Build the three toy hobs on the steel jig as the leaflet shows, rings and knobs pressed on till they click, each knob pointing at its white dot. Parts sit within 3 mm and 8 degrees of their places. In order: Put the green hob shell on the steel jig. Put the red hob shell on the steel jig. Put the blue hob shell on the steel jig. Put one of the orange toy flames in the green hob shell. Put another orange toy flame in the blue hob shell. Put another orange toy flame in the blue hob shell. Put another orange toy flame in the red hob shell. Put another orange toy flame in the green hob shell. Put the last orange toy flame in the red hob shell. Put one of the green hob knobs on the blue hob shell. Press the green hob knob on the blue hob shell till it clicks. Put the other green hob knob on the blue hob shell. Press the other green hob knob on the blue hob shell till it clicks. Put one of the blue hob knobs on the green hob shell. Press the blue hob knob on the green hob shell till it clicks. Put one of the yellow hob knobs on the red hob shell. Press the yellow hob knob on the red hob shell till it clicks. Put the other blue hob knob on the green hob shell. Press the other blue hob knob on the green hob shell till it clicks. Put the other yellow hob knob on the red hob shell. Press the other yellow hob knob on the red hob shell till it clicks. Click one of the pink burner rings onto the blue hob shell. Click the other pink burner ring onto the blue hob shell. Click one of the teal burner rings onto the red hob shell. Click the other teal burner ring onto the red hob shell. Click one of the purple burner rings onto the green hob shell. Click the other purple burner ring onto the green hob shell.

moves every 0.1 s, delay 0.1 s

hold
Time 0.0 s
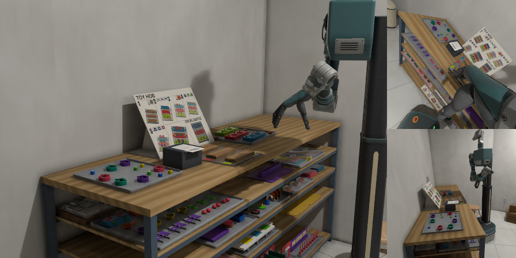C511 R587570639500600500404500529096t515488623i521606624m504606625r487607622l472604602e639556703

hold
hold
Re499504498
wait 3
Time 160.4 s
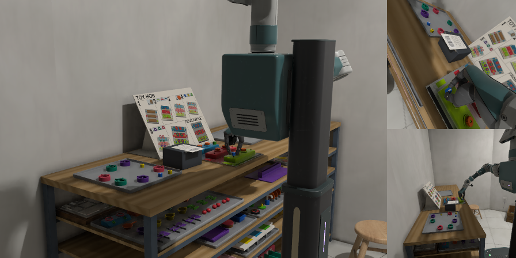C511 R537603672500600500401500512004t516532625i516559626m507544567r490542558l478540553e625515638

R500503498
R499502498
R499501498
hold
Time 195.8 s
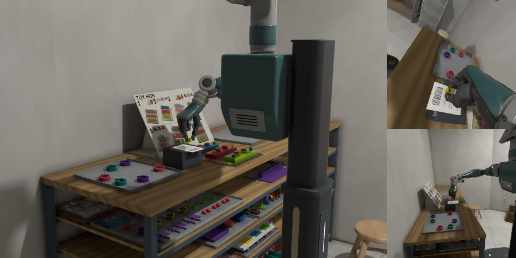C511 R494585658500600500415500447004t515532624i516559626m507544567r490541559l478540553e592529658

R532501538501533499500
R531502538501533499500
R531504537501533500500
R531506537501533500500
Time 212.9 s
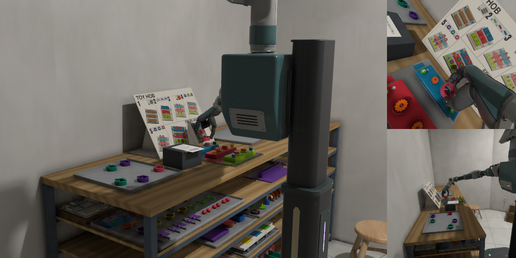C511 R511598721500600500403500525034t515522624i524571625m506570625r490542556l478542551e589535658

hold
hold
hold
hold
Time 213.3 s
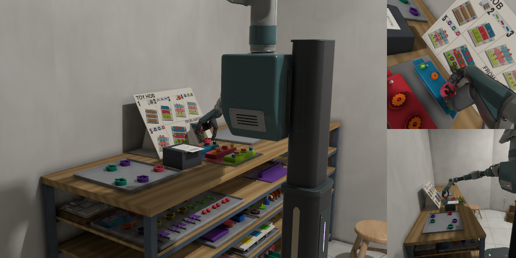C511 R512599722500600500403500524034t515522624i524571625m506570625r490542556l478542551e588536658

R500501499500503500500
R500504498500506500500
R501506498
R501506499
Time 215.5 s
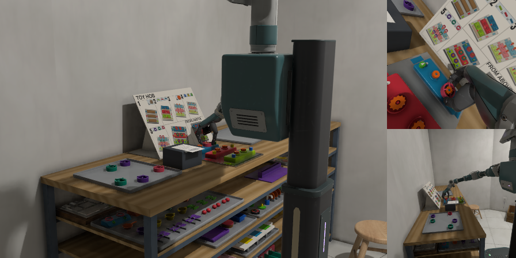C511 R512604723500600500404500529033t515521624i524570625m506569624r490543556l478542551e587537658

hold
hold
hold
R500497498
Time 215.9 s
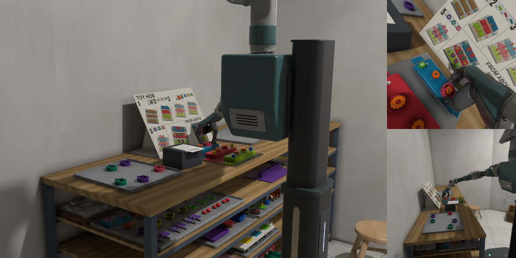C511 R512603723500600500404500529033t515522624i524570625m506569625r490543556l478542551e588536658

hold
hold
hold
R500501498t502528492i498486497m499487496
R500503498t501510498i499495499m500496499
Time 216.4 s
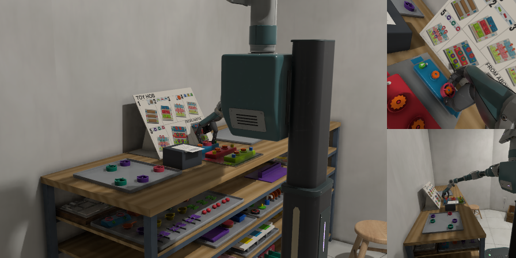C511 R512603723500600500404500529033t515522624i524570625m506569625r490543556l478542551e588536658

Rt500499500i500501500m501500500
Rt500499500i500501500m501501500
R500500498t500499500i500502500m500502500
Rt500499500i500502500m500502500
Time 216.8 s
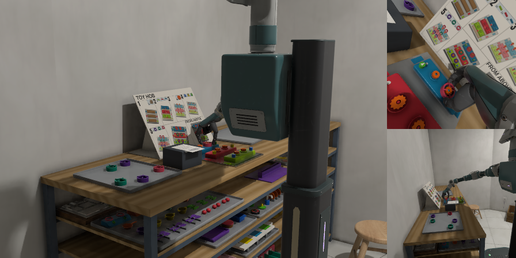C511 R512604723500600500404500529038t515519624i524572626m506572625r490543556l478542551e588536658

Rt500495500i500506500m500506500r500499501l500499501
R500497499t501492500i500507500m500508500r500498504
R500486498t500495500i500505500m500506500r500499503l500499504
R498475495t500499500r500499507
R490472482r500499505l501499506
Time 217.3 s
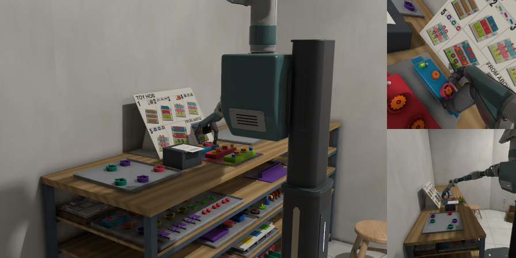C511 R512602722500600500404500529052t515512624i524579626m506579625r490541559l478540552e589536658

R480476467500499500500r500499505
R475479458l501499504
R474481456500498500500
R473483455r500500501e501492501
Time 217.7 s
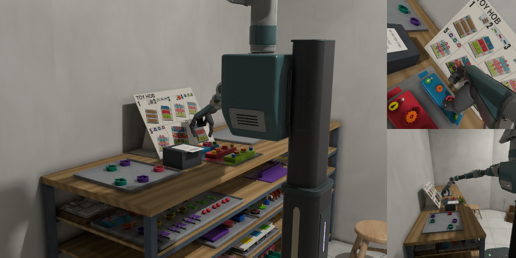C511 R505592711500600500404500528051t515513624i524579626m506580625r490540565l479539558e593532657

R473486455
R473489454499499500500
R472492453499498500500
R471495453500498500500
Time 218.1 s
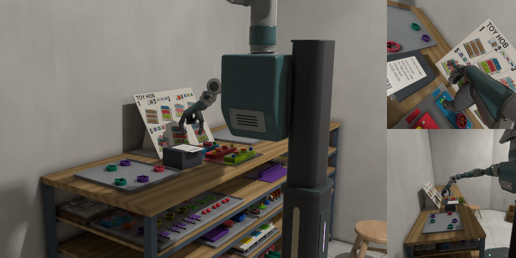C511 R493586692500600500404500527051t515513624i524579626m506580625r490540566l479539560e593529657

R471498453500498500500
R472499453
R472499453500499500500
R472500453500498500500
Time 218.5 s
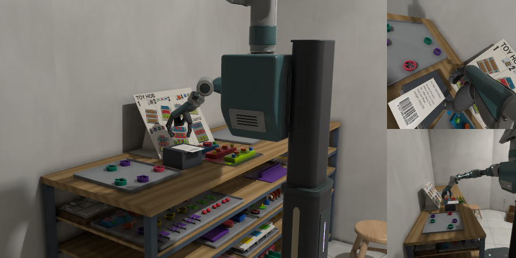C511 R481585673500600500403500524051t515513624i524579626m506580625r490540566l479539560e586532659

R473501453
R473505454500498500500e470510502
R474512456e470510501
R480525466
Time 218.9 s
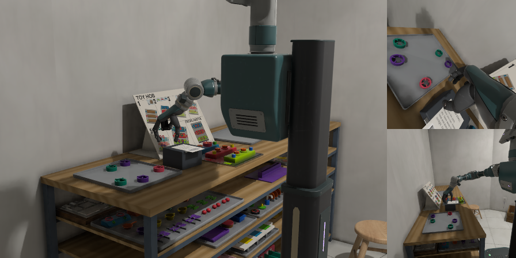C511 R469586653500600500402500522051t515513624i524579626m506580625r490540566l479539560e575536660

R487536477500499500500
R494536488
R498528494500499501500
R500515497
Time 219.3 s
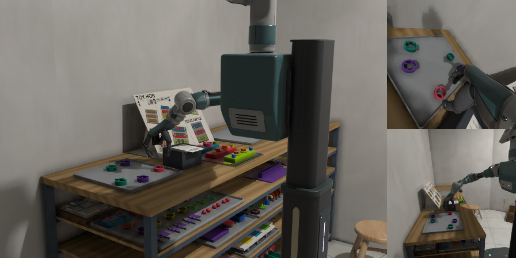C511 R462599643501600500402501521051t515513624i524579626m506580625r490540566l479539560e566543659

hold
hold
hold
R501507499
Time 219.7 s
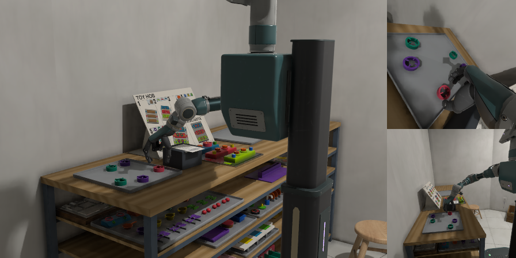C511 R462603642500600500402500520051t515513624i524579626m506580625r490540566l479539560e566545658

R501513500
R501516499
R500513499
R500508498
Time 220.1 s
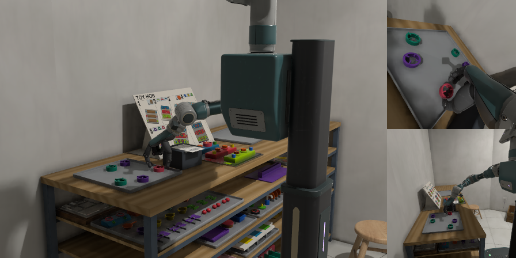C511 R462608643500600500402500520051t515513624i524579626m506580625r490540566l479539560e566547658

hold
hold
R501499499
Rt500503500i500497500m500497500
Rt500505500i500495500m500495500
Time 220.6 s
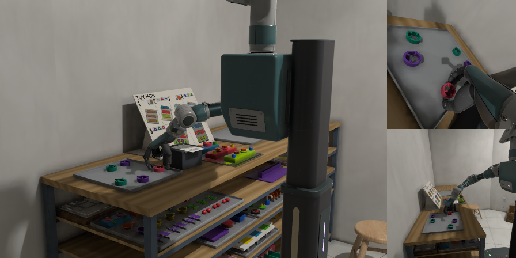C511 R462609643500600500402500520051t515513624i524579626m506580625r490540566l479539560e566548657

Rt500505500i500495500m500495500
Rt500505500i500495500m500495500
Rt500504500i500494500m500495500
Rt500504500i500494500m500495500
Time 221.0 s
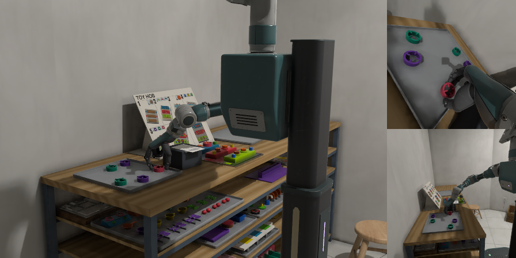C511 R462609643500600500402500520040t515519624i524574626m506574625r490540566l479539560e566548658

Rt500499500i500499500m500495500
Rt500505499i499497499m500499499
Rt501516497i499493498m500495498r500500498l500501498
Rt502526494i499488497m500491497r500500497l500500497
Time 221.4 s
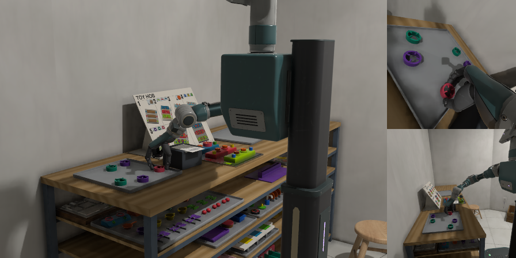C511 R462609643500600500402500520037t515518625i524571626m506570625r490540566l479539560e566548658

R500497499t503527493i499487497m499489497r500500497l501500497
R500486499i498485496m499488496r500500497l501501497
R500473499500501500500r500500497l501501498
R501462501500503500500r500500497l500500498e501484505
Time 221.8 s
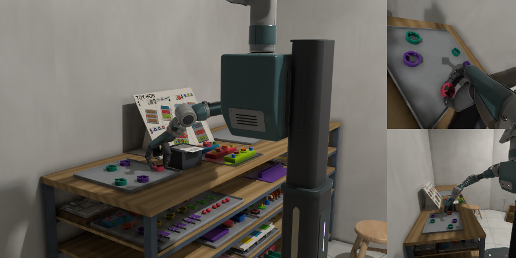C511 R462607643500600500402500520034t515522624i524571625m506570625r490540563l479539556e566547658

R503457505500505500500t502526492r500500497l500500498e503480506
R509459516500506500500
R517466527500506499500r500501497l500501498
R523478537500507499500
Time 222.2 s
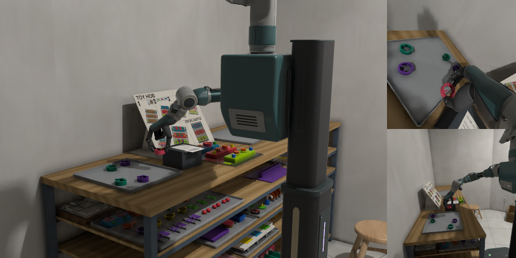C511 R464590646500600500404500526034t515522624i524571625m506570625r490540559l479540553e569540660

R526489542500507500500
R528497544500506500500t502526493r499501499l500501499
R528499545500506500500
R527500545501507500500
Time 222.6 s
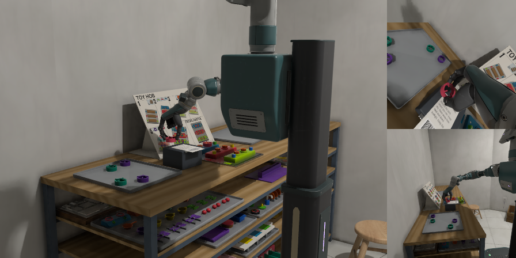C511 R475584664500600500407500536034t515522624i524571625m506570625r490541557l479541552e581534660

R527500545501507500500r500501499
R528501545500507500500
R528503545500507500500e514491497
R527508544501507500500
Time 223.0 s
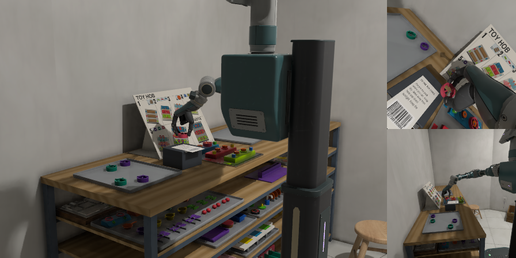C511 R487585684500600500411500545034t515522624i524571625m506570625r490542556l478542551e590531658

R526513542501507500500
R525520538500506500500
R522524535501506500500
R516524525501505500500
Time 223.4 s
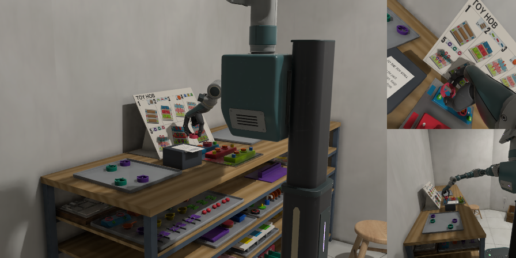C511 R498591702500600500415500553034t515522624i524571625m506570625r490542556l478542551e594530657

R510520514
R505511505
R501504500
hold
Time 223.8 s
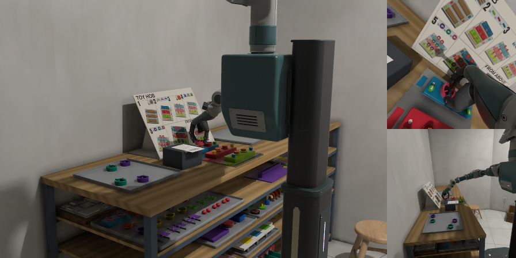C511 R503599711500600500418500557034t515522624i524571625m506570625r490542556l478542551e593532657

hold
hold
R501501499
R502504499
R502506499
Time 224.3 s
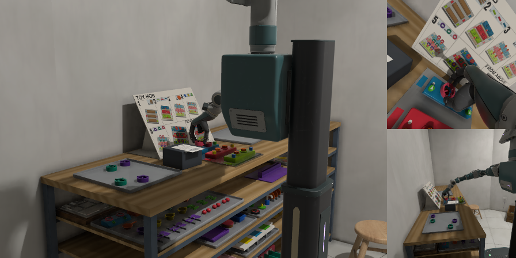C511 R503600711500600500418500557034t515522624i524571625m506570625r490542556l478542551e593532657

R501506498
R500507498
R500506498
R500504499
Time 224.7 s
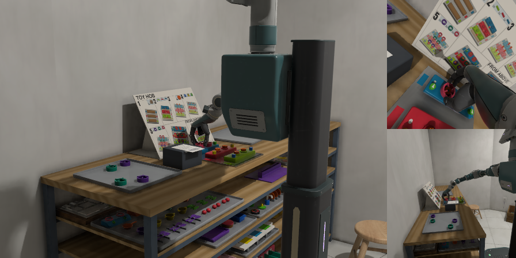C511 R503603711500600500418500557034t515522624i524571625m506570625r490542556l478542551e593533657

hold
hold
R501502498t503533489i498482495m500485495r500501500
R501504498t504535488i498481495m500484494
R501506498
